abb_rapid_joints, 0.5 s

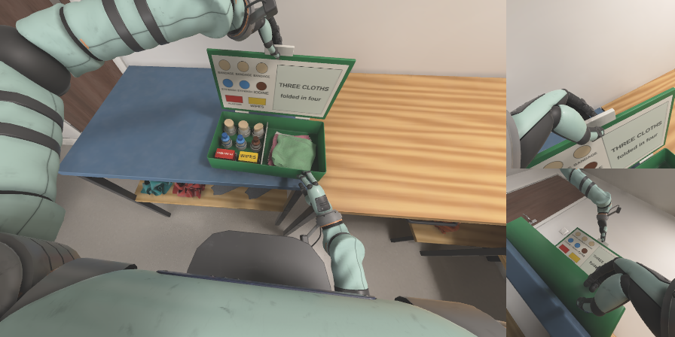R joints -29 2 -16 129 92 -21 -85, 353 -112 861, 76 33 -55, 51 22 83, 20, tips 13 23 104, 18 55 105, 3 56 105. L joints 93 51 -65 102 76 -63 104, 579 -3 1115, 13 -54 -83, -98 6 -18, 14, tips 13 -26 105, 17 -52 105, 4 -52 105. Torso joints 236. Base. Head 6 54. Camera 131 8 1341, 46 6 -88, 10 -99 -1
T_ROB_R: MoveAbsJ [-29.1,2.0,-15.7,128.6,92.2,-20.7,-85.2], vmax, fine, tool0;
T_ROB_R: g_MoveTo 19.9;
T_ROB_R: Set_thumb [12.9,23.1,104.0];
T_ROB_R: Set_index [17.6,55.5,105.3];
T_ROB_R: Set_middle [3.0,55.9,104.7];
T_ROB_L: MoveAbsJ [93.2,51.1,-64.9,101.5,75.6,-62.9,103.7], vmax, fine, tool0;
T_ROB_L: g_MoveTo 13.8;
T_ROB_L: Set_thumb [13.1,-26.0,104.7];
T_ROB_L: Set_index [17.3,-52.5,105.3];
T_ROB_L: Set_middle [3.7,-52.3,105.0];
Set_torso [235.7];
Set_base [0.0,0.0,0.0];
Set_head [5.8,54.4];

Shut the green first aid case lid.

T_ROB_R: MoveAbsJ [-28.8,3.1,-15.4,128.8,91.0,-20.6,-83.2], vmax, fine, tool0;
T_ROB_R: g_MoveTo 21.3;
T_ROB_R: Set_thumb [12.9,23.3,104.0];
T_ROB_R: Set_index [17.9,56.0,105.3];
T_ROB_R: Set_middle [3.1,59.7,106.6];
T_ROB_L: MoveAbsJ [87.9,54.9,-63.7,118.5,59.6,-68.2,118.1], vmax, fine, tool0;
T_ROB_L: g_MoveTo 13.9;
T_ROB_L: Set_thumb [13.2,-25.8,104.7];
T_ROB_L: Set_index [17.3,-52.3,105.3];
T_ROB_L: Set_middle [3.7,-52.8,105.0];
Set_base [0.0,0.1,0.0];
